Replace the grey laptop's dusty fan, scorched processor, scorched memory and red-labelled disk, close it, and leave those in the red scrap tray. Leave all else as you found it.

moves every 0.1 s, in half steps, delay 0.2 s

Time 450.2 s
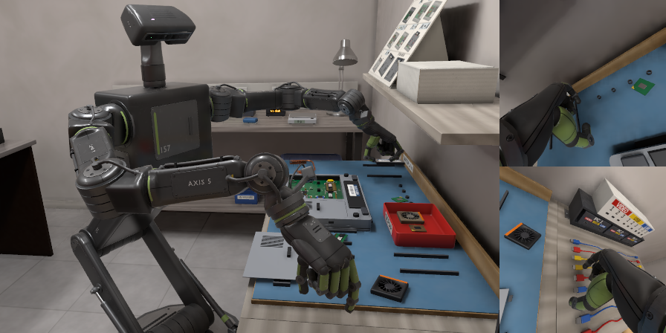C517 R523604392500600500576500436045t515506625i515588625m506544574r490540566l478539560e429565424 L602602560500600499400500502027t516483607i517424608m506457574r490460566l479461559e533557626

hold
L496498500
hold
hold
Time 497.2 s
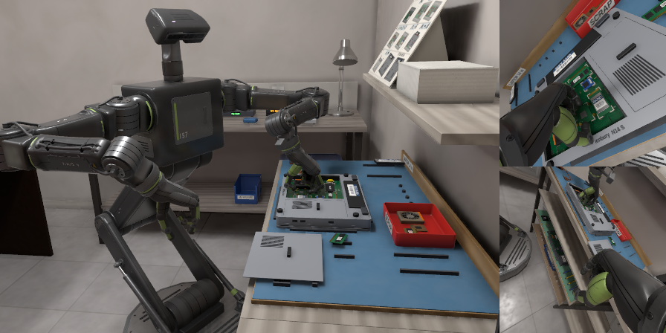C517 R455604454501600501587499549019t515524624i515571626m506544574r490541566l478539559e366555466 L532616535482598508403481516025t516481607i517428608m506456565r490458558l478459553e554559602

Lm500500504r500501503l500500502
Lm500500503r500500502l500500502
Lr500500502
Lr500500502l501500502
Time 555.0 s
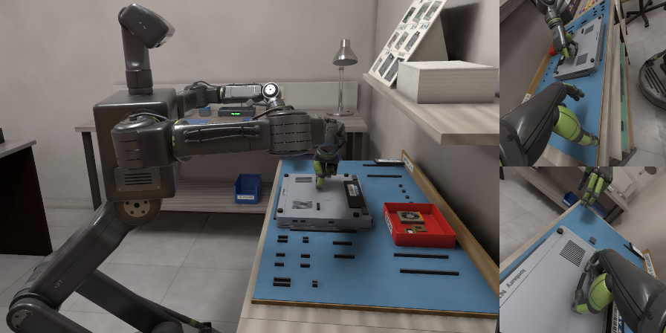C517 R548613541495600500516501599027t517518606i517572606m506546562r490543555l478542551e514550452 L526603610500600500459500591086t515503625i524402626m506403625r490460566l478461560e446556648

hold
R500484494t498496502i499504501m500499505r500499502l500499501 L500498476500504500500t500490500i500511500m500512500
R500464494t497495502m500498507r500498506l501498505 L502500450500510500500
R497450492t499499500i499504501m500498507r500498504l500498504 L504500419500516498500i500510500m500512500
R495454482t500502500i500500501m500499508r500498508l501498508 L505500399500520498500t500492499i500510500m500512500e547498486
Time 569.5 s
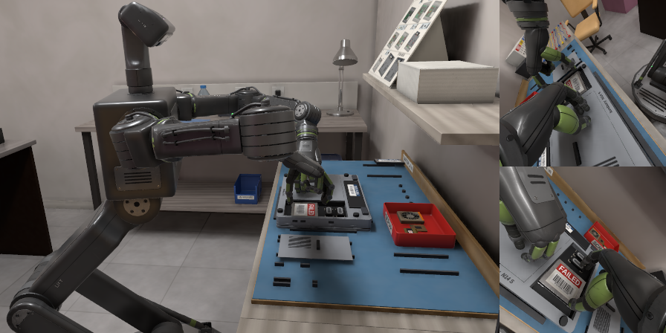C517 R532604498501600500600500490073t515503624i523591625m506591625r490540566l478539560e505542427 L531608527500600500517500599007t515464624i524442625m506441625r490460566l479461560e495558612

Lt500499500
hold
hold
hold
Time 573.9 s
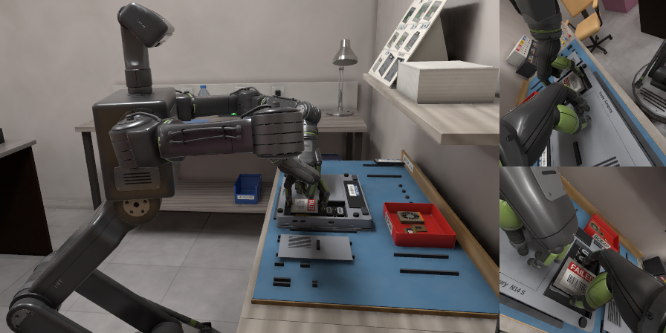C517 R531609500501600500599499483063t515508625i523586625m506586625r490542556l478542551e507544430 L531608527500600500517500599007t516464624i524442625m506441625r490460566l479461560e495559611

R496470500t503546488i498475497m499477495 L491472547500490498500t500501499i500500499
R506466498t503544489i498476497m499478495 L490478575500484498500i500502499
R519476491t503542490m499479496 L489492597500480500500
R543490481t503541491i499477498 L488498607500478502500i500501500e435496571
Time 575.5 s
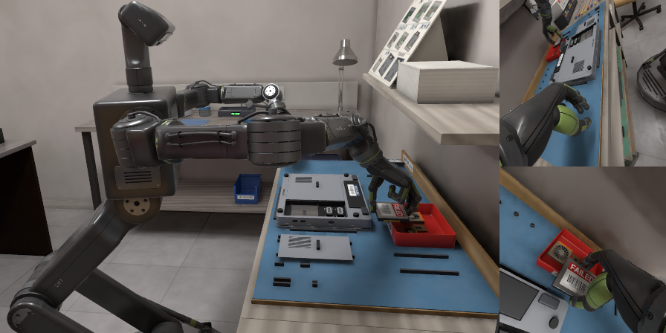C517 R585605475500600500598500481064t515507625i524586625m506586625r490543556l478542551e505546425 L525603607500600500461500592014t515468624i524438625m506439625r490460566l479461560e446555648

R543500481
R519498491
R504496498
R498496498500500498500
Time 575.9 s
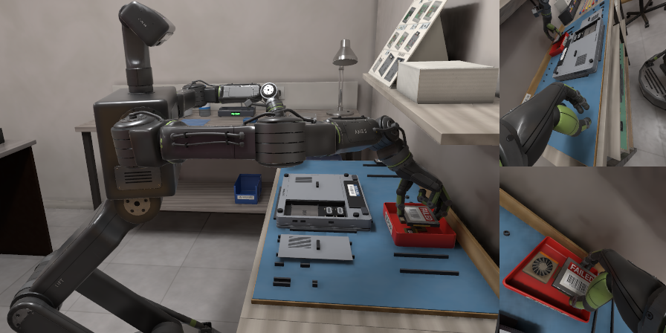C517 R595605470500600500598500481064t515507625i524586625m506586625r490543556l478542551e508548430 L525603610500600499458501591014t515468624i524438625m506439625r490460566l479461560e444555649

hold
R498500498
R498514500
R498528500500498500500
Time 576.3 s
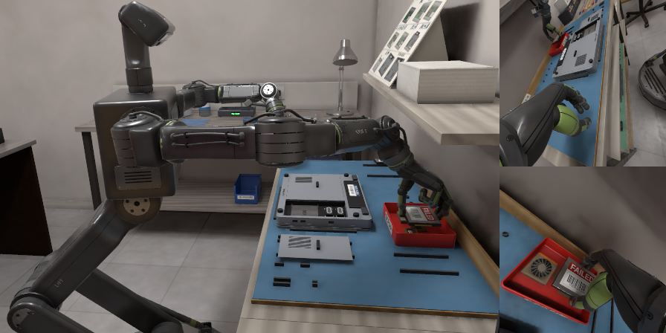C517 R595605470501600500598499481064t515507625i524586625m506586625r490543556l478542551e508548430 L525603610500600500459500591014t515468624i524438625m506439625r490460566l479461560e444555649

R498536498
R498538498500498498500
R498532498
R498522498
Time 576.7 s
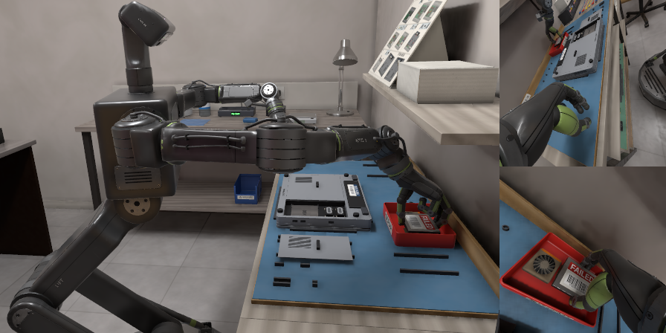C517 R595613470501600500598499483064t515507625i524586625m506586625r490543556l478542551e508552430 L525603610500600500459500591014t515468624i524438625m506439625r490460566l479461560e444555649

hold
R496506498
hold
hold
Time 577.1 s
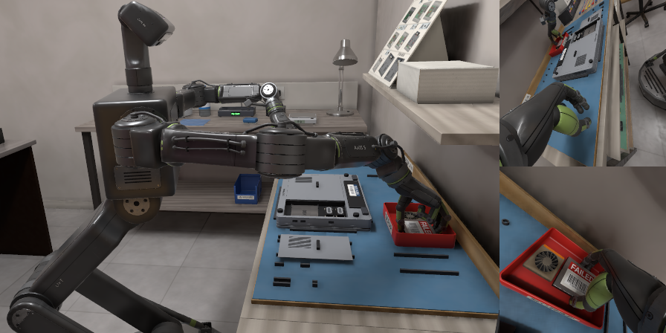C517 R595615470502600500599498483064t515508624i524586625m506586625r490543556l478542551e508553430 L524603610500600499459501591014t515468624i524438625m506439625r490460566l479461560e444555649

R498504498
R498502498t502530496i499484499m500486498
Rt501510500i500495500m500495500
Rt500499500i500501500m500501500
Rt500497500i500503500m500503500
Rt500496500i500505500m500505500
Rt500490499i500511500m500510500r500499502l500498504
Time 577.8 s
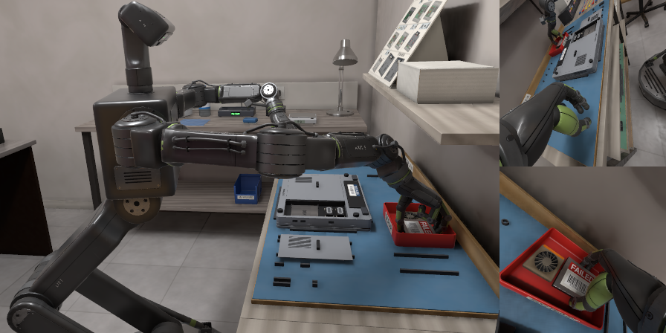C517 R595615470502600500599498483068t515505624i524587625m506588625r490543556l478542551e508553430 L525603610500600499459500591014t515468624i524438625m506439625r490460566l479461560e444555648

R498496498t500494500i500507500m500511500r500498506l500499503
Rt500498500i500501500m500511499r500499504l501498506
Rt500501500m500503499r500499508l501499506
Rt500509501i500497501m500495500r500499505l501499504
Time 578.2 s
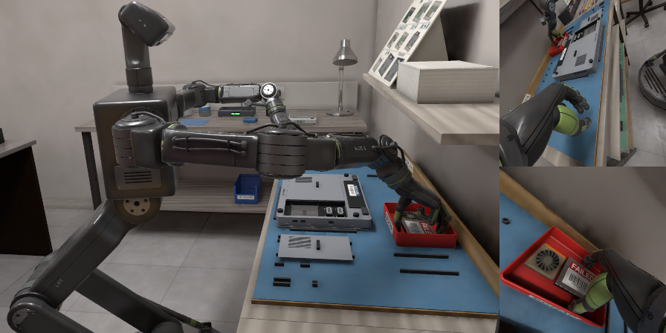C517 R595615470501600500599499483081t515500624i524597625m506594626r490541560l478541554e508554430 L525603610500600499459500591014t515468624i524438625m506439625r490460566l479461560e444555649

R498496498500500500500t501521500i499492501m500488499r500500501l501500500
Rt501527498i499488501m500485499r500500497l501500497
Rt500492499i500501499m500503500r500500501l500500501
Rt500488499i500503499r500500502
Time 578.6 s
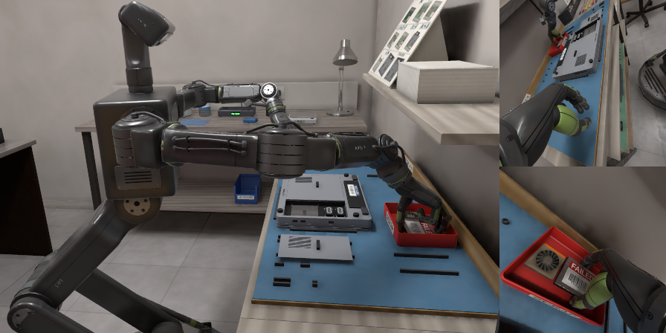C517 R595615470501600500599499483066t515510625i523591626m506591625r490541564l479539558e508553430 L525603610500600500459500591014t515468624i524438625m506439625r490460566l479461560e444555649

Rt500487499i500504499m500504500r500500502l500500502
Rt500494499i500502499r500500501l500500501
Rm500500499
Rt500498500i500501500m500501500
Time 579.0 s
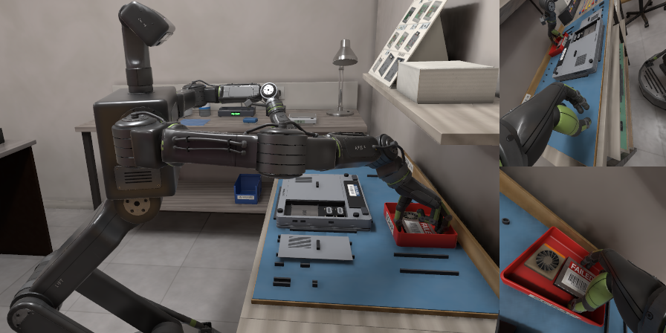C517 R595615470501600500599499483079t515500625i523594625m506594625r490540565l479539559e508553430 L525603610500600500459500591014t515468624i524438625m506439625r490460566l479461560e444555649

R498484498t500497500m500502500e500488502
R498462498t500499500i500498501m500500501e500474502
R487452491500496500500t500504501i500496501m500497500e491474483 Le502496502
R470454478500490500500t500519501i500490501m500490500r500500498l500500498
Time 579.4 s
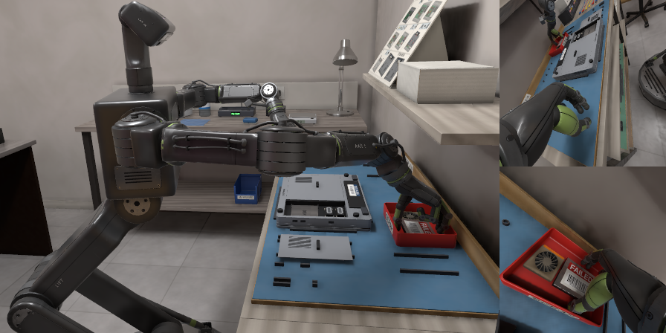C517 R595613470501600500599499483082t515498624i524595625m506594625r490540566l479539559e508552430 L525603610500600500459500591014t515468624i524438625m506439625r490460566l479461560e444555649

R449466462500480500500t501531498i499485500m500485498r500500497l501500497
R428488447500472502500t502533496i499484499m500485498
R415494440502468502500t500486499i500508499m500508500r500500502l500500502
R409496439502466502500m500513501r500500502l500500502
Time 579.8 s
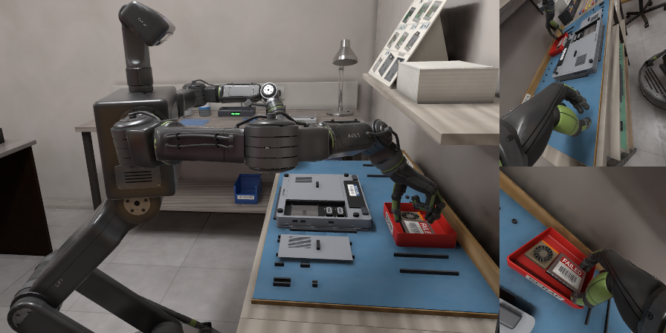C517 R585605463501600499600499497038t516527624i523579626m506579624r490540563l479539557e500548416 L525603610500600499459501591014t515468624i524438625m506439625r490460566l479461560e444555649

R405496437500464502500i501513500e416500416
R405496437500464502500r500500501l500500501
R407496437502464502500
R407498437502464502500
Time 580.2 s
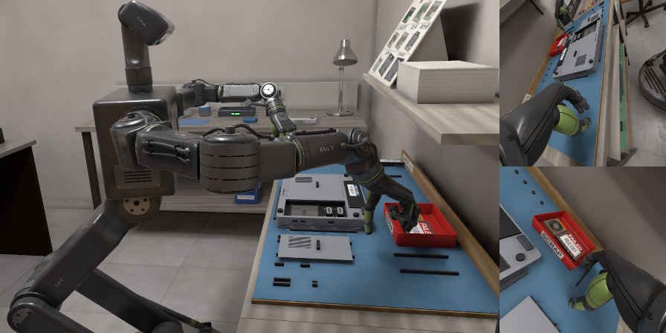C517 R567604451501600500598499519074t515503625i524592625m506592625r490540565l479539559e486548401 L525602610500600499459501591014t515468624i524438625m506439625r490460566l479461560e444554649

R407496437500464502500
R409496439500464502500
R424496448502470502500
R445496462502478502500
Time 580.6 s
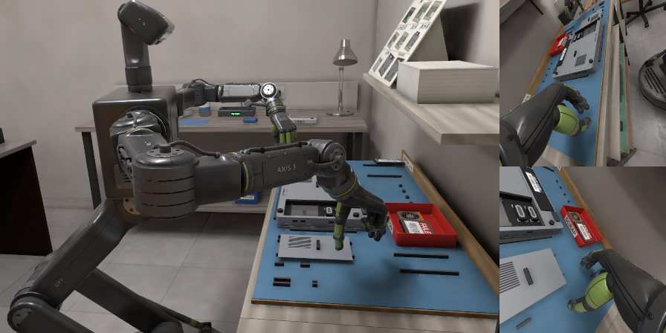C517 R544604436500600500588500547077t515501624i524592626m506592625r490540566l479539560e458552386 L525603610500600500459500591014t515468624i524438625m506439625r490460566l479461560e444554648

R468498478500488502500
R487500493
hold
R500498500500500500500
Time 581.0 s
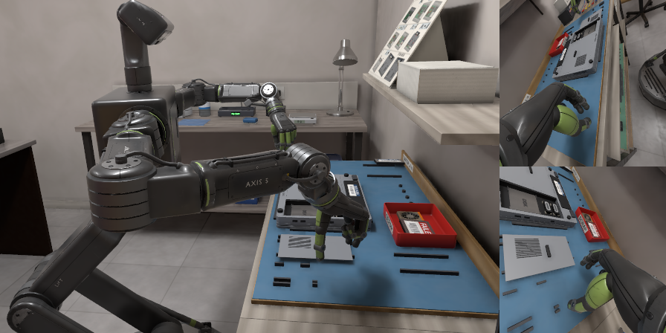C517 R537603430500600500583500556077t515501624i524592626m506592625r490540566l479539560e450553384 L524603610500600500459500591014t515468624i524438625m506439625r490460566l479461560e445554648

hold
hold
B502502504
B506508512
B511515524
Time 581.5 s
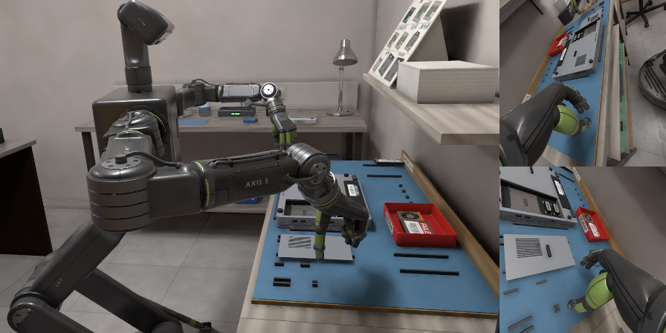C517 R537603431500600500583500556077t515501624i524592626m506592625r490540566l479539560e450553384 L525603610500600500459500591014t515468624i524438625m506439625r490460566l479461560e445554648

B516522535
B520529545
B524535553
B527540561
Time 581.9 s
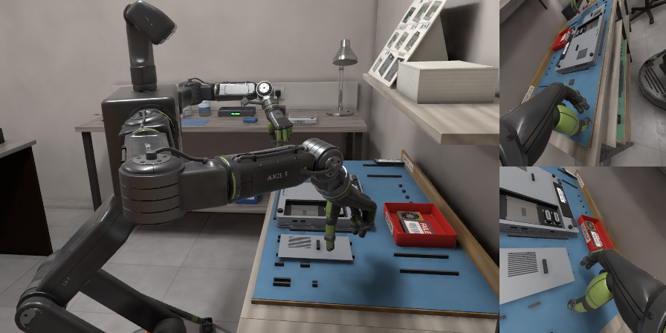C517 R546603444500600501579499562077t515501624i524592626m506592625r490540566l479539560e463553392 L522602622500600500453500588014t515468624i524438625m506439625r490460566l479461560e439554656

B530544567
B531547572
B532549576
B533551578
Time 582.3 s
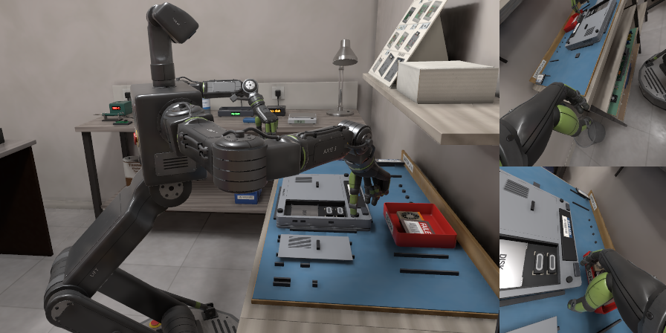C517 R567603487500600501566500575077t515501624i524592626m506592625r490540566l479539560e494553420 L510602658500600500437500578014t515468624i524438625m506439625r490460566l479461560e423554675

B533551577
B533549575
B531547572
R498498498 B529544567
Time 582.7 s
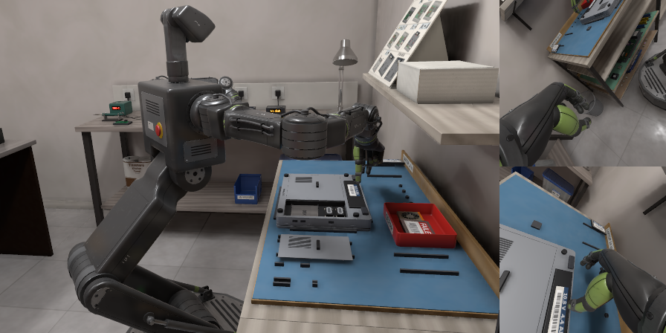C517 R582603553500600500544500590077t515501624i524592626m506592625r490540566l479539560e532553476 L483603703500600500419500559014t515468624i524438625m506439625r490460566l479461560e390554699

B526539561
B523534553
B520528544
B516522534
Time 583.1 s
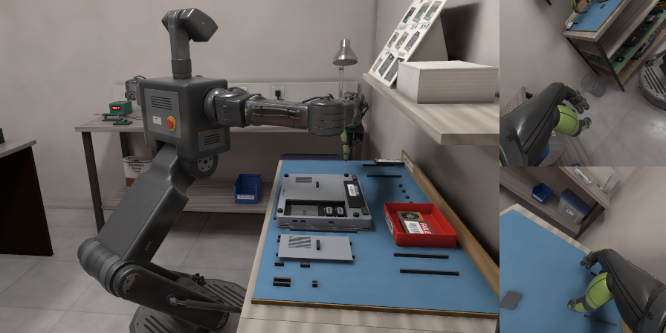C517 R582603600500600500527500596077t515501624i524592626m506592625r490540566l479539560e545553508 L457603729500600500410501543014t515468624i524438625m506439625r490460566l479461560e371554707

B511515524
B505508512
hold
hold
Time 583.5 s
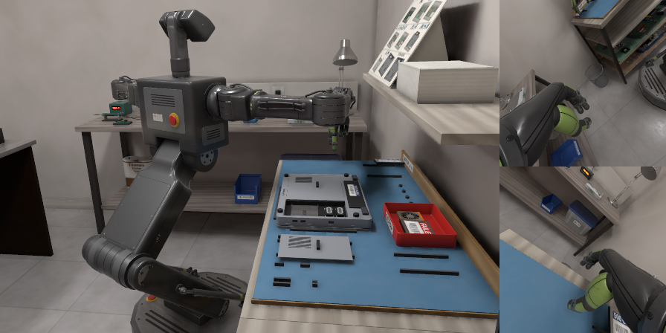C517 R577603629500600500516500599077t515501624i524592626m506592625r490540566l479539560e551553534 L439603744501600499405501533014t515468624i524438625m506439625r490460566l479461560e355554711

hold
hold
hold
hold
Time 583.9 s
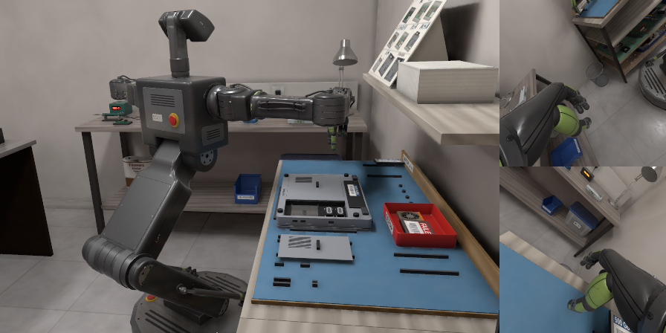C517 R577603628500600500516500599077t515501624i524592626m506592625r490540566l479539560e551553533 L439602743500600500405500533014t515468624i524438625m506439625r490460566l479461560e355554711

hold
hold
R516504493
R535510485
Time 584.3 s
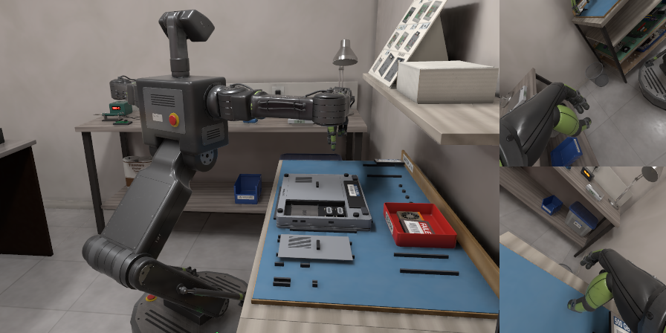C517 R577603629500600500516500599077t515501624i524592626m506592625r490540566l479539560e552553533 L439603743500600500405500532014t515468624i524438625m506439625r490460566l479461560e356554712

R557516478500502500500
R574520472
R580518470500502500500
R578512472
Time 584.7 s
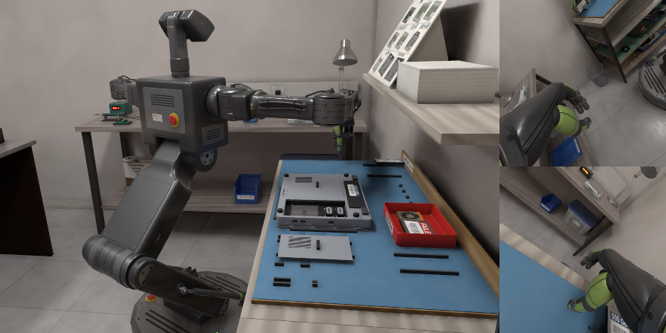C517 R584606626500600500517500599077t515501624i524592626m506592625r490540566l479539560e552553534 L439603743500600500405500533014t515468624i524438625m506439625r490460566l479461560e356554712

R574506472
R572502473
R572500473
R572500473
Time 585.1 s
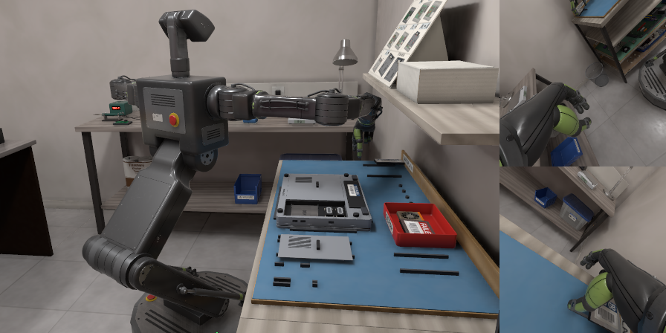C517 R602609619499600500517500598077t515501624i524592626m506592625r490540566l479539560e554553537 L439603743500600500405500532014t515468624i524438625m506439625r490460566l479461560e356554712

R572500473
R570500473e519498545
R557500478e519498543
R539498485e513500533
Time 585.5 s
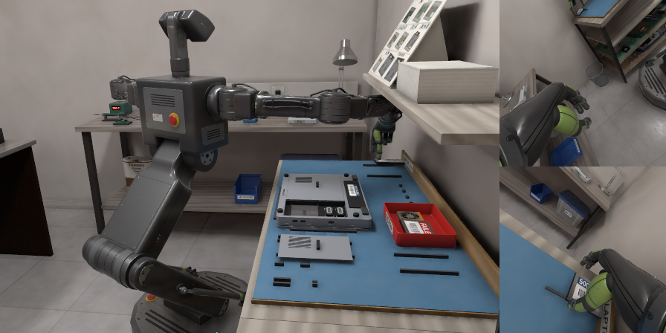C517 R618610613499600500517500598077t515501624i524592626m506592625r490540566l479539560e558554545 L439603743500600500405500532014t515468624i524438625m506439625r490460566l479461560e356554712

R519498493
hold
hold
hold
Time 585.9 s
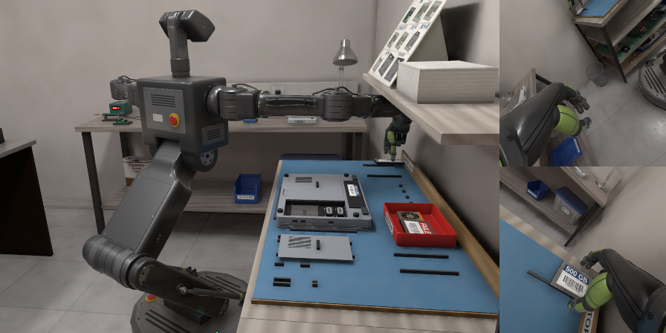C517 R627610610499600500517500598077t515501624i524592626m506592625r490540566l479539560e560554552 L439603743500600500405500532014t515468624i524438625m506439625r490460566l479461560e355554712

R498502502494500500500
R498508506488500501500
R497514508486502501500
R496518504488502499500
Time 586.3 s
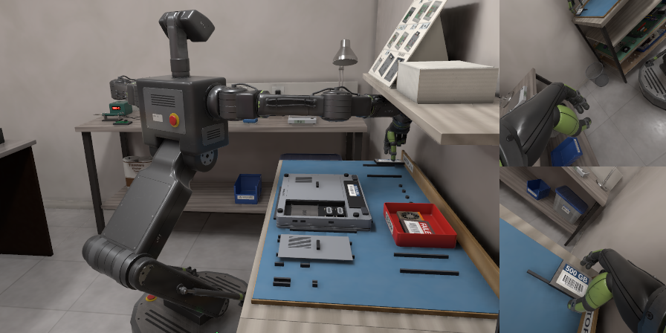C517 R627611610499600498517502598077t515501624i524592626m506592625r490540566l479539560e561554553 L439603743500600500405500532014t515468624i524438625m506439625r490460566l479461560e356554712

R496518500494500498500
R498518498498500500500
R498510498
hold
